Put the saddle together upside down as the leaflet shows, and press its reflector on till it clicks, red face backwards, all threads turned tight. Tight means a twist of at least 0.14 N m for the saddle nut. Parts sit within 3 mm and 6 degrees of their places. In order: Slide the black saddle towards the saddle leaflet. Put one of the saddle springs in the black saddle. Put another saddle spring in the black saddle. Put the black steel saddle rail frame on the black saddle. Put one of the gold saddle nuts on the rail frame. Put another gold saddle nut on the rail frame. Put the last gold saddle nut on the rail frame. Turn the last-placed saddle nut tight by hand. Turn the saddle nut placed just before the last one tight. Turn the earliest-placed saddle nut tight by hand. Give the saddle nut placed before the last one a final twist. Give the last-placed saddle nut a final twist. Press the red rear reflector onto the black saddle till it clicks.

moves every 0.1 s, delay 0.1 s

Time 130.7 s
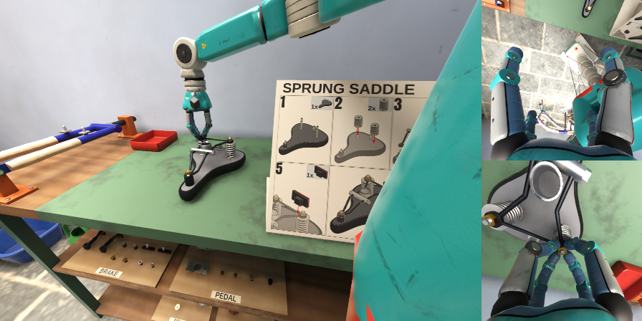C529 R470537375500600500417500556012t500488624i513500624m500513623r488500623e535466349 L439433286500600500567500574126t500573623i573500623m500427623r427500623e433411221 E451529

Rt500503499i496500498m500498499r502500499
Rt500506497i490500496m500493496r506500496
Ri491500497m500494497r504500497
R500499499500504501500t500505498
R500499499500524501500i493500497
R499498498500546500500
R499498498500556499500
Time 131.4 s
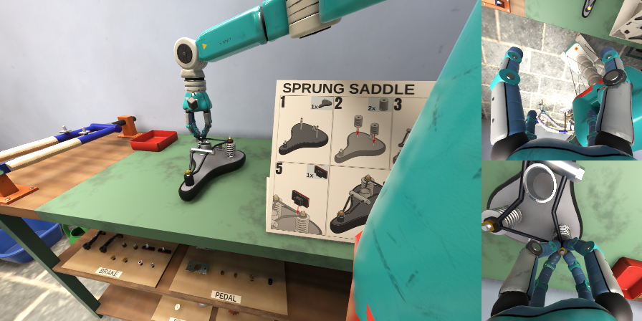C529 R470537375500600500427500569010t500488624i513500624m500512623r489500623e535466349 L439433286500600500567500574126t500573623i573500623m500427623r427500623e433411221 E451529

R499499499499558500500m500494497r506500497e497496500
R500499499500558500500t500505497i493500497m500493497r507500496
R500498499500558500500r508500496
R500498499500558500500
R500498500500559500500
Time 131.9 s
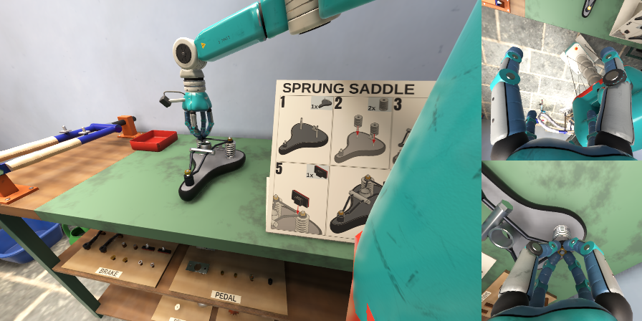C529 R470537375500600500526500597010t500489623i512500623m500512623r489500623e534465349 L439433286500600500567500574126t500573623i573500623m500427623r427500623e433411221 E451529

R500498500500559500500
R500498499500558500500e497494499
R500498499499558500500
R500498500499558500500
R501498500500558500500
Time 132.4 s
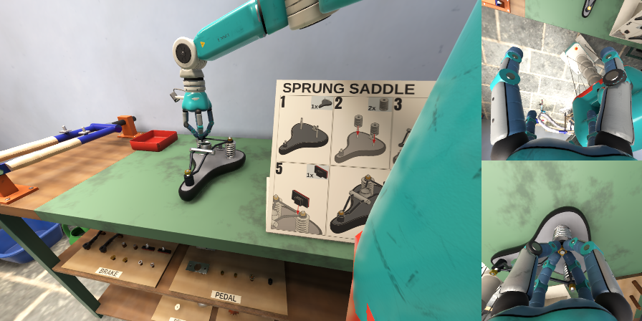C529 R470537374500600500598500520010t500489623i512500624m500512623r489500623e534463348 L439433286500600500567500574126t500573623i573500623m500427623r427500623e433411220 E451529

R501498499500558499500
R501498499500558499500m500492496
R501498499500558500500
R501498499500559500500e496494499
R501498499499559500500
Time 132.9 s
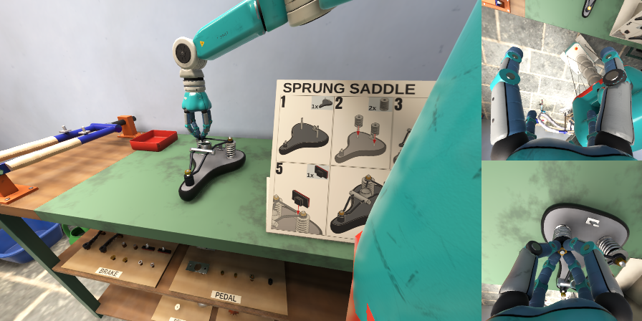C529 R470537375500600500563500422010t500489623i512500624m500512623r489500623e533461348 L439433286500600500567500574126t500573623i573500623m500427623r427500623e434411220 E451529

R500498499499558500500
R500498499500558500500
R500498498500558500500
R500498498500558500500
R500498499499558499500
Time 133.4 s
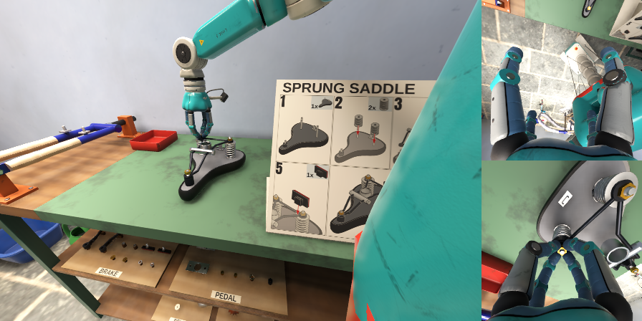C529 R470537375499600500459500409010t500489623i512500624m500512623r489500623e532458347 L439433286500600500567500574126t500573623i573500623m500427623r427500623e433411220 E451529

R500498499499555500500t500504498i494500497m500495497r506500497e495492497
R501498499500540500500t500501499i498500499m500498499r502500499
R500498499500518500500t500499500i501500500m500501500r499500500
R500497499500484500500t500498500i503500500m500502500r498500500
R501496499500455500500t500497500i504500500m500503500r497500500
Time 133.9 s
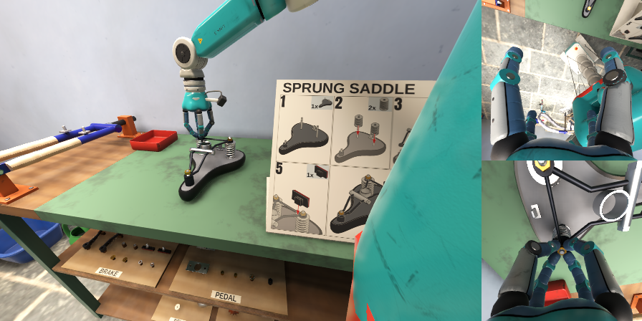C529 R470537375500600500406500466012t500487623i513500624m500512623r488500623e530455347 L439433286500600500567500574126t500573623i573500623m500427623r427500623e434411221 E451529

R501496499501443500500t500496500i504500500m500505500r496500500
R501497499501441501500t500496500i504500500r496500500
R501497500500441501500r497500500
R501497500500441500500r498500500
R501498500501441500500
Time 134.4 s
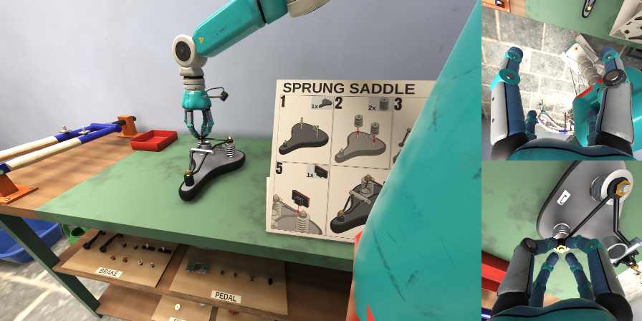C529 R469536374499600500477500403022t500482624i518500624m500517623r484500623e532458348 L439433286500600500567500574126t500573623i573500623m500427623r427500623e434411221 E451529

R501498500501441501500r499500500
R501498499500441500500
R501499499501440500500
R501499499501440501500
R501499499500441501500e501503501
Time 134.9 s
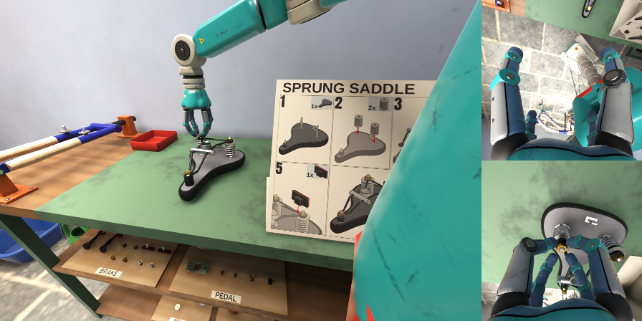C529 R469536374500600500578500437023t500482624i518500624m500518623r482500623e533461348 L439433286500600500567500574126t500573623i573500623m500427623r427500623e433411221 E451529

R501499500500441500500
R500498500501441500500
R500498499501441501500
R501498499500440501500
R502499500500440500500
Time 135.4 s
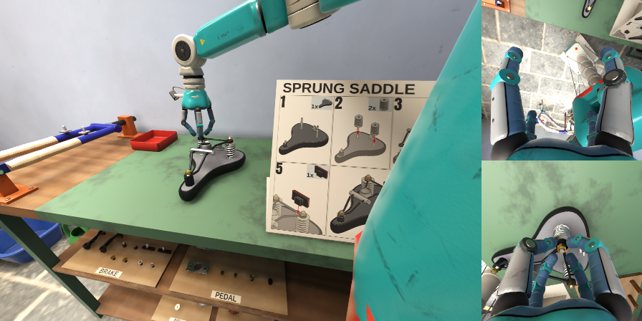C529 R469536374500600500591500542023t500482624i518500624m500518623r482500623e534463349 L439433286500600500567500574126t500573623i573500623m500427623r427500623e434411221 E451529

R501499500501441500500
R500499499501441501500e500500500
R501500499500441500500t500501500i499500500m500499500
R501500499500441500500t500505498i493500497m500494498r506500498
R500501499500441501500t500502500i498500500m500498500r502500500
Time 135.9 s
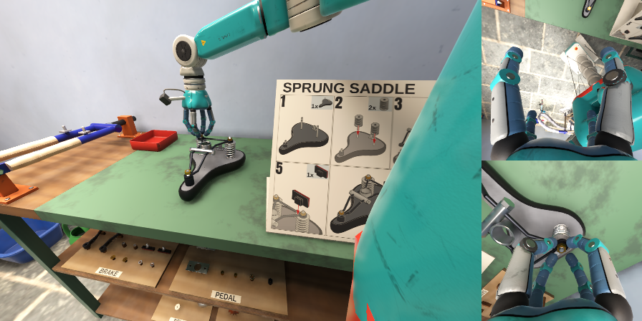C529 R470536375500600500501500600022t500482624i518500624m500518623r482500623e535464349 L439433286500600500567500574126t500573623i573500623m500427623r427500623e434411221 E451529

R501501499501441501500t500504498i495500498m500495498r505500498
R501500499501444500500t500499501i501500501m500501501r499500501
R501499500500465500500
R500499500500488500500
hold
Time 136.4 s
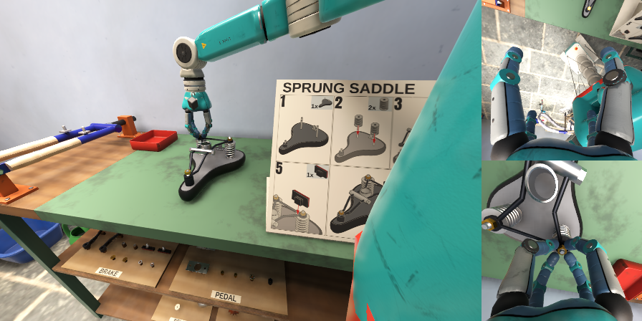C529 R470537375500600500418500558017t500484623i515500623m500515623r485500623e535466349 L439433286500600500567500574126t500573623i573500623m500427623r427500623e434411221 E451529

Rm500501500
Rt500505500i496500500m500495500r504500500
Rt500506500i495500500r505500500
Rt500506500i495500500m500494500r505500500
Rt500501500i499500500r506500500
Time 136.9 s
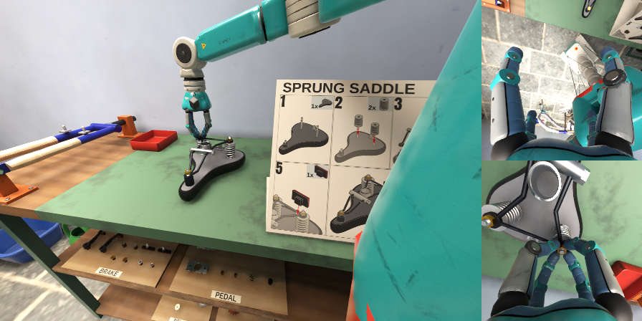C529 R469537375500600500417500556012t500487624i513500624m500513624r487500623e535466349 L439433286500600500567500574126t500573623i573500623m500427623r427500623e434411221 E451529

Rt500503499i497500499m500497499r502500499
R501499499t500507496i492500496m500491495r507500496
R501499499500504500500i492500496m500492495r506500496
R501499499500524500500t500506497i494500497m500493496r505500497
R501499499500546500500t500505498
R501499499499556500500e499496500
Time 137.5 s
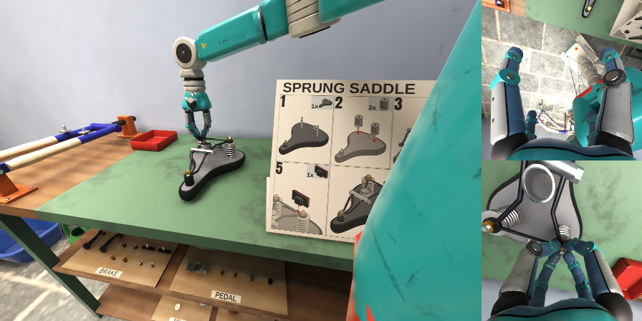C529 R470537374500600500427500569010t500489624i512500623m500512624r488500623e535466349 L439433286500600500567500574126t500573623i573500623m500427623r427500623e434411221 E451529

R501500499499558500500
R500500499500558499500
R500499499500558499500
R501499499500558500500i493500497r507500497
R501499499500559500500t500505497m500492496
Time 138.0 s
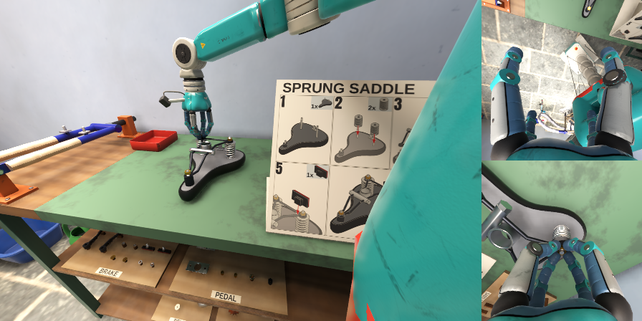C529 R469537374500600500526500597010t500489624i512500623m500512624r488500623e534465349 L439433286500600500567500574126t500573623i573500623m500427623r427500623e434411221 E451529

R501499499499559500500t500506497m500491496e498495499
R500499499499558500500i492500496
R500499499500558499500m500492496
R501499499500558499500
R501499499500558500500
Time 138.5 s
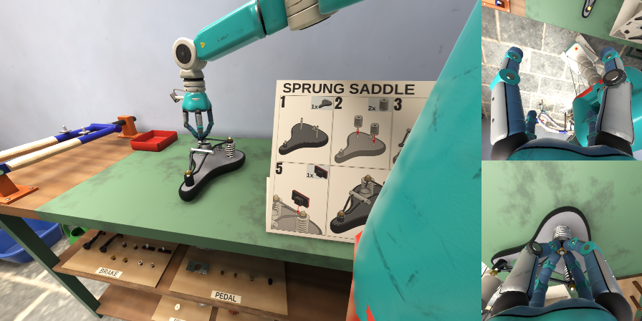C529 R469537374500600500598500520010t500489624i512500623m500512623r489500623e533463348 L439433286500600500567500574126t500573623i573500623m500427623r427500623e433411221 E451529

R501499499500558500500
R501499499500558500500
R500499499500559500500
R501498499499559500500e496494499
R500499499499558500500
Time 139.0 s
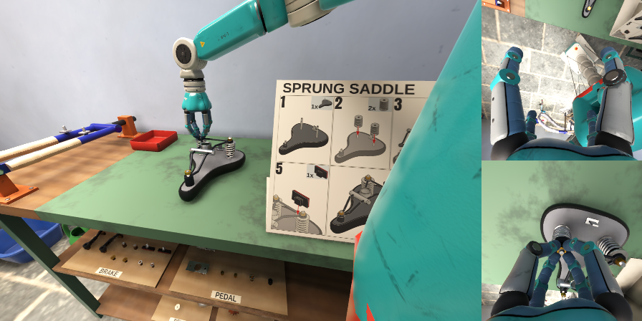C529 R470537374500600500563500422010t500488624i512500623m500511623r488500623e533461348 L439433286500600500567500574126t500573623i573500623m500427623r427500623e433411221 E451529

R500499499500558499500
R500499499500558499500
R500499499500558500500
R501498499500558500500
R501498499500558500500m500493497r508500496
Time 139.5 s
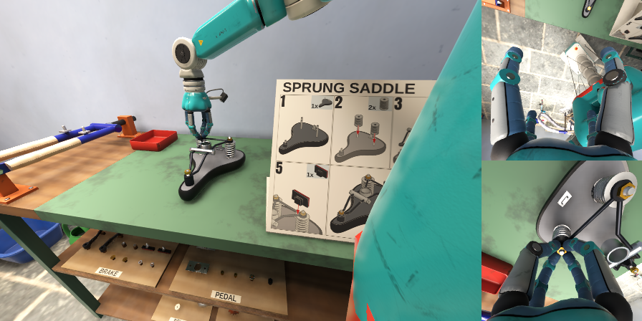C529 R470537374500600500459500409010t500488624i512500623m500511623r488500623e531458347 L439433286500600500567500574126t500573623i573500623m500427623r427500623e434411221 E451529

R500498499500555500500t500505498i495500498m500495498r506500497
R500499499500540500500t500501499i498500499m500498499r502500499
R500499499499518500500t500499500i501500500m500501500r499500500
R500498499500484500500t500498500i502500500m500502500r498500500
R500497499500456500500t500497500i504500500m500503500r497500500e501501500
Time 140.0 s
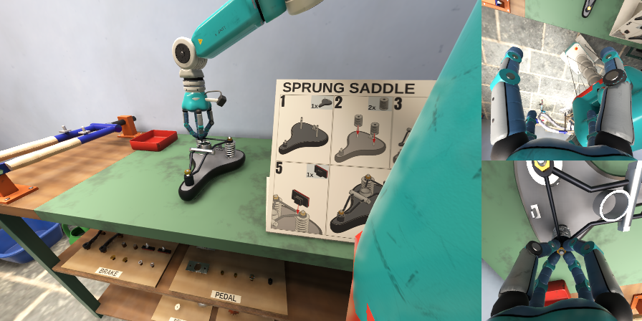C529 R469537374500600500406500466012t500487624i512500623m500512624r487500624e530457347 L439433286500600500567500574126t500573623i573500623m500427623r427500623e434411221 E451529

R501496499500443501500t500496500i505500500m500504500r496500500
R501495500500441501500t500495499m500504500r496500500
R501497500501441500500t500497499
R501497500501441500500t500499499
R501498499500441501500
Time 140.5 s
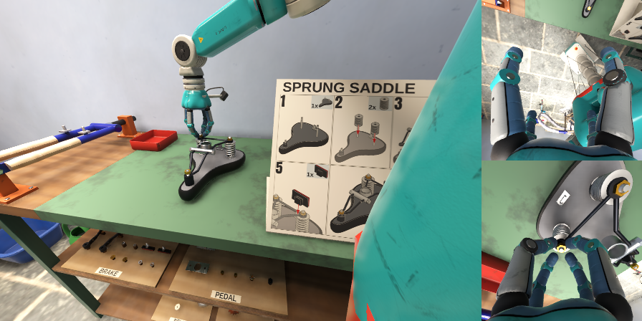C529 R469536374500600500477500403022t500482624i517500623m500517623r483500624e532458348 L439433286500600500567500574126t500573623i573500623m500427623r427500623e434411221 E451529

R501498499500441501500
R501499500501440500500
R501499500501440500500e502502500
R500498499500441501500
R501498499500441501500
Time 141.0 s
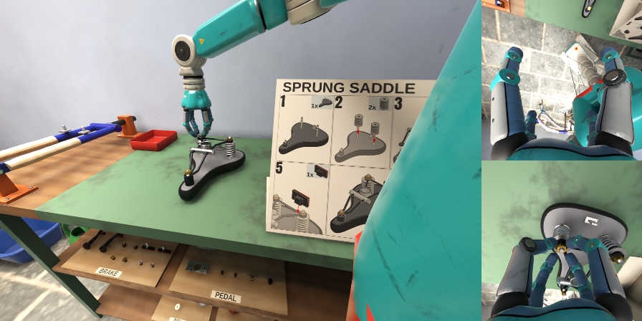C529 R470536374500600500578500437022t500482623i518500623m500517624r482500624e533461348 L439433286500600500567500574126t500573623i573500623m500427623r427500623e434411221 E451529

R501499499500441500500
R501499499501441500500
R500499499501441501500
R501498500500440501500
R501498500500440500500e499502500
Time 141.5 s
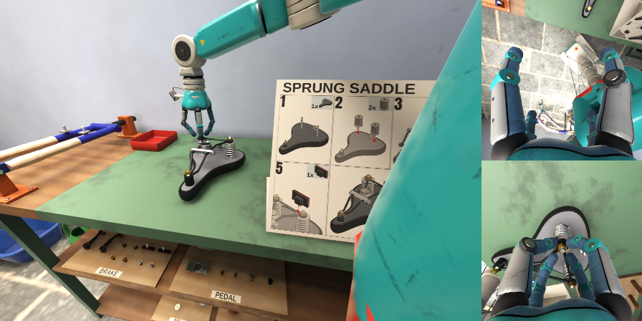C529 R469536374500600500591500542022t500482623i518500623m500517624r482500624e534463349 L439433286500600500567500574126t500573623i573500623m500427623r427500623e434411221 E451529

R501499500500441500500
R500499499500441501500
R501500499500441501500t500501500i499500500m500499499r502500499
R501500499501441500500t500504499i494500498m500493497r507500497
R501501499501441500500t500502500i498500500m500499500r502500500
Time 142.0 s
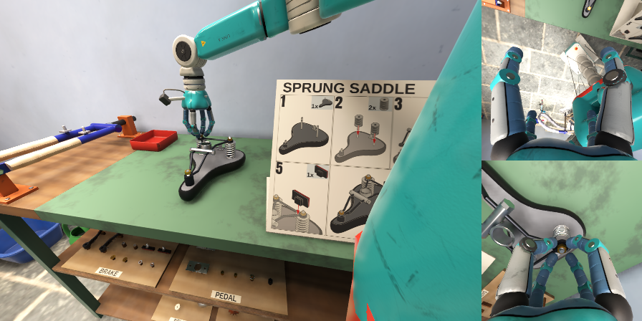C529 R470536374500600500501500600022t500482623i518500623m500517623r482500624e535465349 L439433286500600500567500574126t500573623i573500623m500427623r427500623e434411221 E451529

R500501499500440501500t500503499i496500498m500495498r505500498
R501500500500444501500t500500501i501500501m500502501r498500501e498501501
R501499500500466500500
R500498499500488500500i502500501
hold
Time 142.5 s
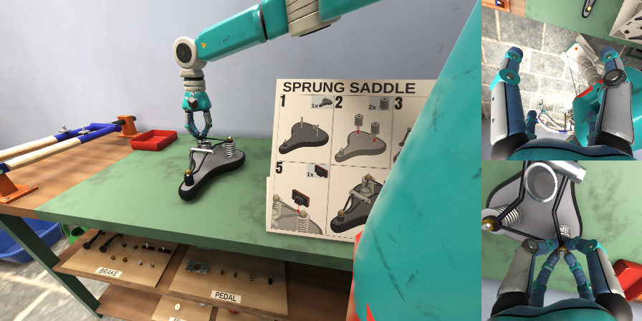C529 R470537374500600500418500558017t500485623i515500623m500515622r485500623e535466349 L439433286500600500567500574126t500573623i573500623m500427623r427500623e434411221 E451529

R501499499
Rt500505499i496500500m500497500r504500500
Rt500506499i495500500m500496500r505500500
Rt500505500i495500500m500495500r505500500
Rt500499500i495500500m500497500r501500500
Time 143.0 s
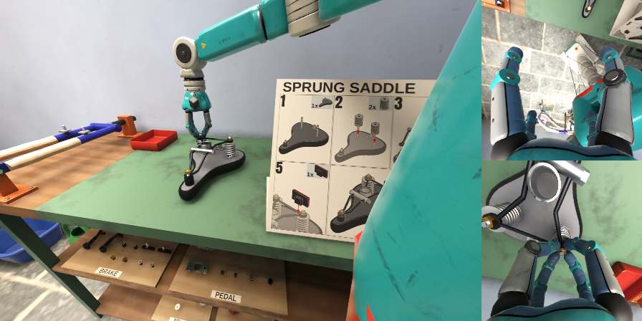C529 R470537374500600500417500556012t500488623i513500623m500514623r487500624e535466349 L439433286500600500567500574126t500573623i573500623m500427623r427500623e434411221 E451529

Rt500501499i498500499m500499499r502500499
Rt500505498i494500497m500494497r507500497
R501499499501504500500
R500499499501524500500t500504498i495500497
R500498499500546500500
R500498499500556500500
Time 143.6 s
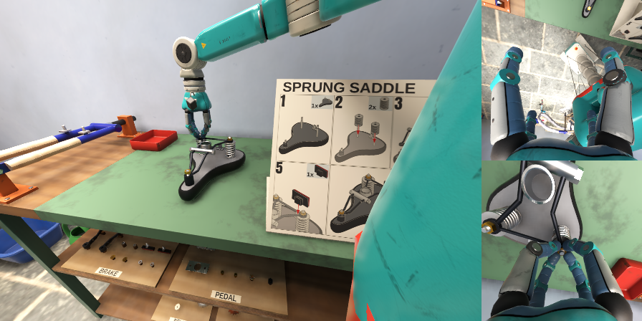C529 R470537374500600500427500569011t500489623i511500623m500513623r488500624e535466349 L439433286500600500567500574126t500573623i573500623m500427623r427500623e434411221 E451529

R500499499500558500500
R500498499500558500500
R500499499499558500500t500504498i494500497m500494497r507500496
R500499499499559500500i493500497r507500497
R501499499500559500500e498494499
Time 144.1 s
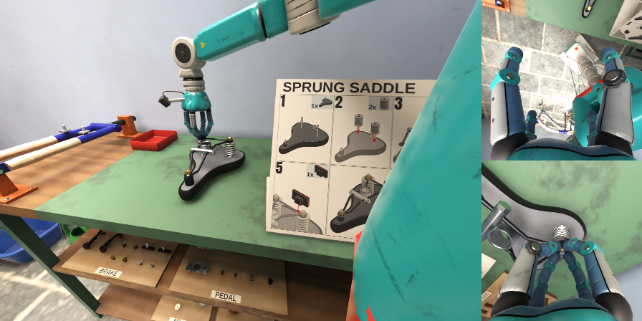C529 R469537374500600500526500597011t500489623i512500623m500513623r488500623e534465349 L439433286500600500567500574126t500573623i573500623m500427623r427500623e434411221 E451529

R501498499500558500500
R500498499500558500500m500494497
R500499499500558500500t500505498i492500496
R501499499500558500500
R501499499500559500500
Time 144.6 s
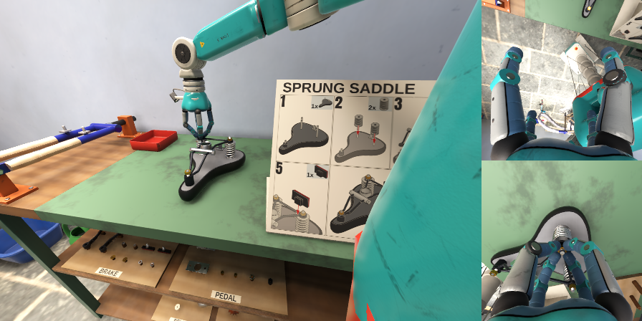C529 R469537374500600500598500521010t500489623i512500623m500512623r489500623e534463348 L439433286500600500567500574126t500573623i573500623m500427623r427500623e434411221 E451529

R501499499500559500500
R501498499500558500500
R501498498500558500500e497494499
R500498498500558500500
R500498498500558500500
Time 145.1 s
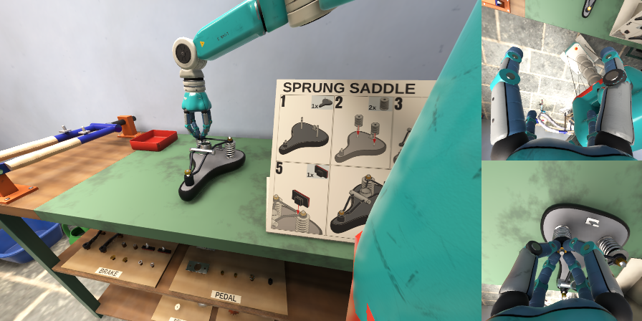C529 R469537374500600501562500422010t500489623i512500623m500512623r488500624e533461348 L439433286500600500567500574126t500573623i573500623m500427623r427500623e434411220 E451529

R500498499499558500500
R500498498499558500500
R500498498500558500500t500504498i493499497m501496499r506499497
R500498499500558500500i494499497m501497499r506499497e496493498
R500498499500559500500i494499497m501496499r506499497
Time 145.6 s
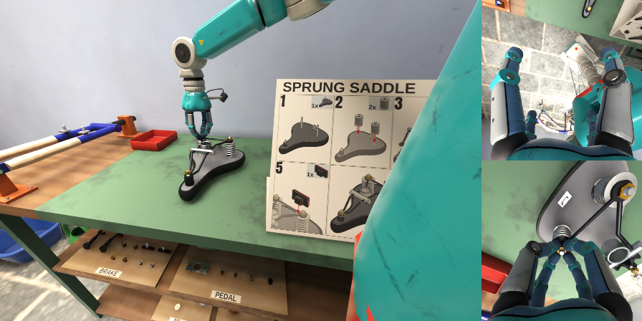C529 R470537374500600500459500409010t500489623i512500623m500512623r488500624e532459348 L439433286500600500567500574126t500573623i573500623m500427623r427500623e434411221 E451529

R500498499500556500500t500503498i495499497r505499497
R500498498500539500500t500501499i498500499m500498499r502500499
R500498499500517500500t500499500i501500500m500501499r499500500
R500497499500485500500t500498500i502500500m500502499r498500500
R500497499500458500500t500497500i504500500m500504500r497500500
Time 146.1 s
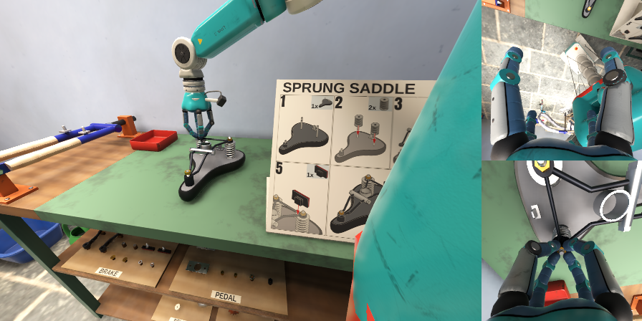C529 R470537374500600500406500465012t500488623i512500623m500513623r487500624e530456347 L439433286500600500567500574126t500573623i573500623m500427623r427500623e434411220 E451529

R501497500500446500500t500496500i504500500m500505500r496500500
R501496500500443501500t500496500i504500501r495500500
R501496500500443501500i503500500m500502500r497500499
R501497500501443500500i502500500
R501498499501443500500
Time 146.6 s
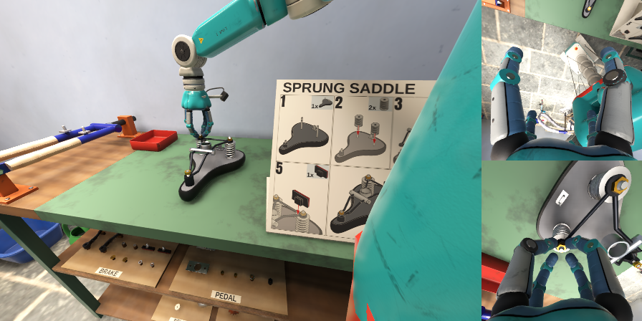C529 R469536374500600500473500404022t500482623i517500623m500518623r482500623e532459348 L439433286500600500567500574126t500573623i573500623m500427623r427500623e434411221 E451529

R501499499500443500500
R501499499500443500500e500501500
R501498500501443500500
R500498499501443501500
R501499499500443500500
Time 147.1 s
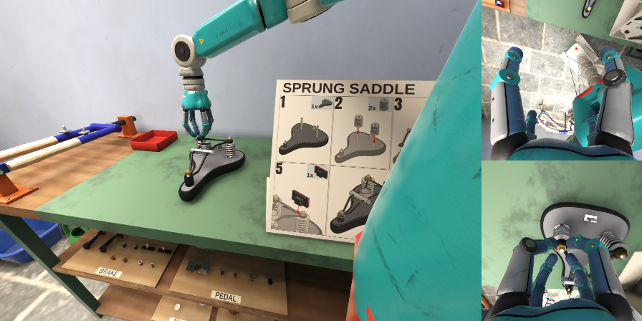C529 R469536374500600500572500431023t500482623i518500623m500518623r482500623e533460348 L439433286500600500567500574126t500573623i573500623m500427623r427500623e433411220 E451529

R501499500500443500500
R501499500500443500500
R501498499500443500500
R500498499500443501500
R501499499500443501500
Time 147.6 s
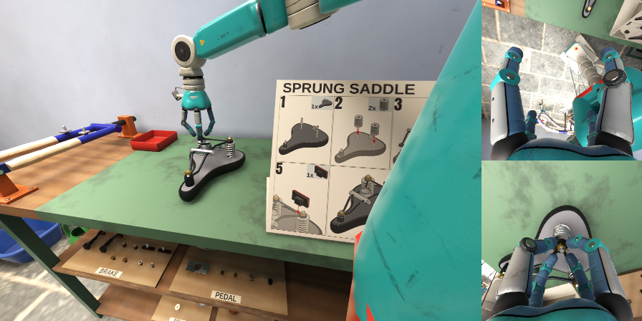C529 R469536374500600500595500531023t500482623i518500623m500518623r482500623e534463349 L439433286500600500567500574126t500573623i573500623m500427623r427500623e433411220 E451529

R501499500501444500500
R501499500501444500500
R500500499500443500500t500502499i498500500m500498500r502500500e499502501
R501500499500443500500t500504498i495500498m500496498r504500498
R500500499500443500500t500502500i498500500m500499500r502500500
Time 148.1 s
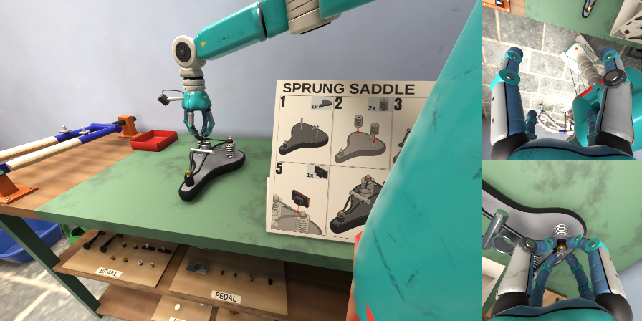C529 R470537374500600500518500598022t500482623i518500623m500517623r482500623e535465349 L439433286500600500567500574126t500573623i573500623m500427623r427500623e433411221 E451529

R501501499500443500500t500502500i497500499m500497499r503500499
R501500499500447501500t500503499i495500498m500495498r504500498
R501500500500467500500t500501500i499500500m500499500r501500500
R501499500500488500500t500499501i502500502m500502502r498500502
Ri504500502
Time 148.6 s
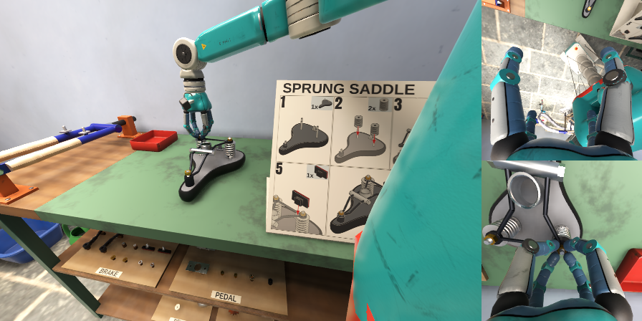C529 R469538374500600500432500574013t500486622i513500622m500513621r487500621e535467349 L439434286500600500567500574126t500573623i573500623m500427623r427500623e433411220 E451529

Rm500502501
Rt500504500i496500500m500496500r504500500
R500498499t500505500i494500500m500495500r506500500
Rt500506500m500495500
Rt500505500i498500500m500494500r506500500
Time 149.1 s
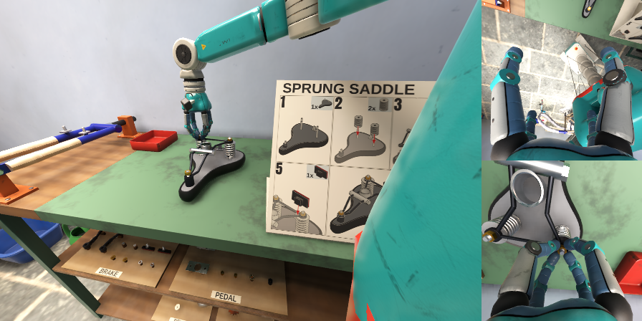C529 R469538374500600500431500572012t500488624i513500624m500513624r487500624e535467349 L439434286500600500567500574126t500573623i573500623m500427623r427500623e433411220 E451529

Rt500503498i495500497m500495497r505500497
Rt500505496i491500495m500492495r508500495
R500499499500504500500
R501499499500524500500
R501498499500546500500t500503498i494500497m500494497r505500497
R501498499500556500500t500503499e498494501
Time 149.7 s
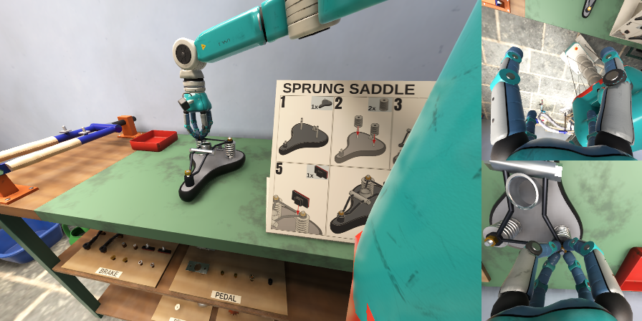C529 R469538374500600500443500582010t500489623i512500624m500512623r488500623e535467349 L439434286500600500567500574126t500573623i573500623m500427623r427500623e433411220 E451529

R501498500500558500500r506500497
R501498500500559500500i493500497
R501498500500559500500m500493496r507500497
R501498499500558500500t500504498i492500496
R501498499500558500500m500493497
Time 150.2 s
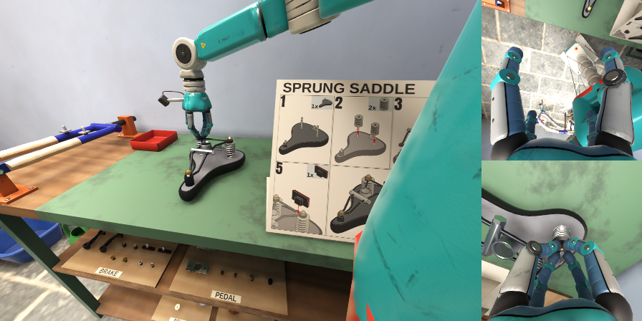C529 R469537374500600500546500589010t500489623i512500624m500512623r488500623e535464349 L439433286500600500567500574126t500573623i573500623m500427623r427500623e434411221 E451529

R501498499500558500500
R501499499500558500500m500494498
R501499499499558500500m500494497e496494499
R501498499499558500500
R501498499500558500500r505500498
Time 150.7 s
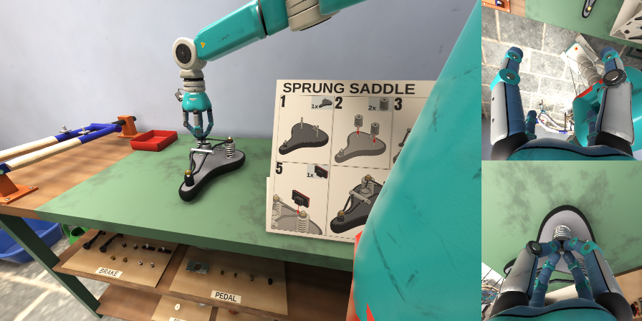C529 R469537374500600500600500500009t500489623i513500624m500511623r488500623e534463348 L439433286500600500567500574126t500573623i573500623m500427623r427500623e434411221 E451529

R501498499500558500500r506500497
R501498499500559500500
R500498499500559500500r507500497
R500498499499558500500
R501498499499558500500
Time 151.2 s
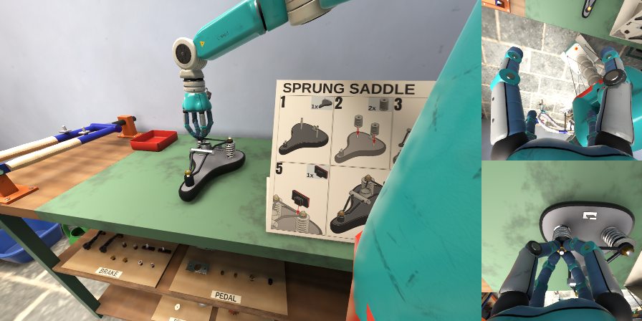C529 R469537374500600501545501410009t500489623i512500623m500511623r488500623e533461348 L439433286500600500567500574126t500573623i573500623m500427623r427500623e433411220 E451529

R501498499500558500500
R500498499500558500500e494492498
R500499499500558500500
R501498499500555500500t500504498i494500497m500496498r505500497
R501498499499540500500t500501499i498500499m500499499r502500499
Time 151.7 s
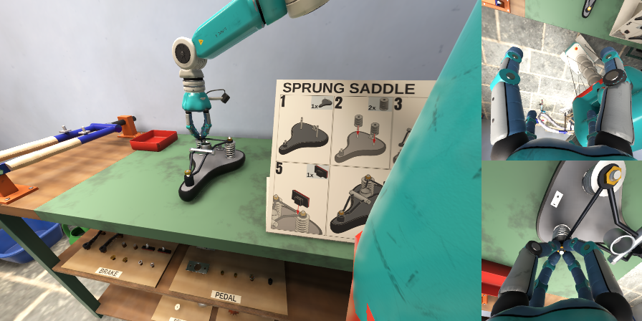C529 R469537374500600501441501419009t500488623i512500623m500511623r488500623e531457347 L439433286500600500567500574126t500573623i573500623m500427623r427500623e433411221 E451529

R501499499499522500500t500499500i501500500m500501500r499500500
R501498499500509500500t500498500i503500500m500502500r497500500
Rt500497500i504500500m500504500r496500500
R501496500t500496500i505500500m500505500r495500500
R501495500t500493499i507500500m500507500r493500500
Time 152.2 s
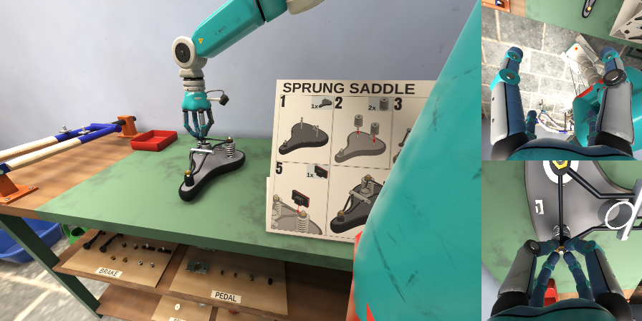C529 R469537374500600500414500449014t500486623i514500623m500513623r486500623e531456347 L439433286500600500567500574126t500573623i573500623m500427623r427500623e434411221 E451529

R500495499
R500496499t500497500
hold
hold
hold
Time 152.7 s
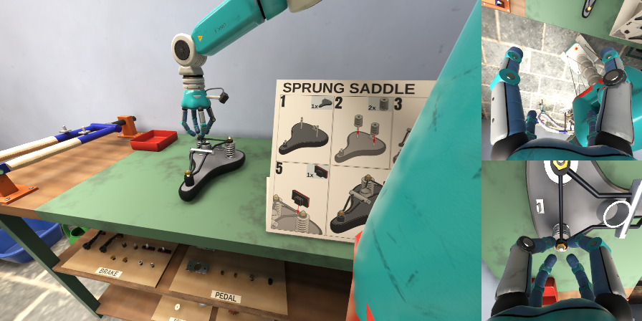C529 R469536374500600500414500449027t500480623i520500623m500520623r479500623e531456347 L439433286500600500567500574126t500573623i573500623m500427623r427500623e434411221 E451529

R501495499500498500500
R501491499500493500500
R501489497500480500500
R501490493500466500500
R501492489500455500500
R501494486501448500500
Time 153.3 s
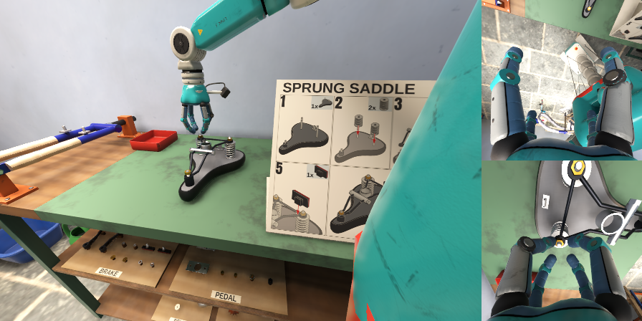C529 R470532373500600500432500426027t500480623i520500623m500520623r479500623e533454347 L439433286500600500567500574126t500573623i573500623m500427623r427500623e434411221 E451529

R501496484501446500500
R501498483500445500500
R501499484500444500500
R502499484500445500500
R502499483500445500500
